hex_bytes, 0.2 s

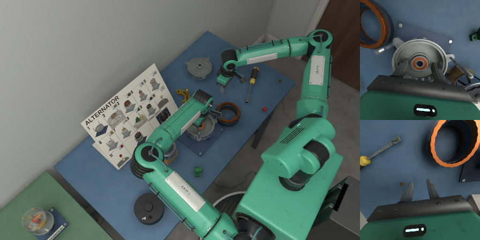R 199 1223 891, 0 100 -1, -57 0 -82, 36. L 69 1218 677, 0 100 1, -57 1 -82, 63. Camera 1306, -2 87 50, 100 2 0

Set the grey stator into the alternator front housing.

8D686D779800800800ABE7DA86B6ED8008008006D3
